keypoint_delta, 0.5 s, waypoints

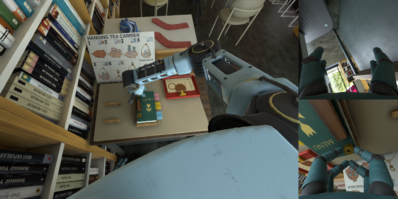R -60 650 422, 11 94 33, -95 0 30, 20, tips 18 -17 131, 19 19 131, -19 7 127, -19 -5 127. L -136 880 11, 52 66 54, -30 -46 84, 112, tips 19 66 131, 19 -66 131, -19 -66 131, -19 66 131. Base. Head -27 60. Camera 1529, 0 87 50, 100 0 0

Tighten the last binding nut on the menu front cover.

R482500522520500413594499438t500511496i500480492m500492496r500508496 L500500500500500500500500500 B500500500 E500499
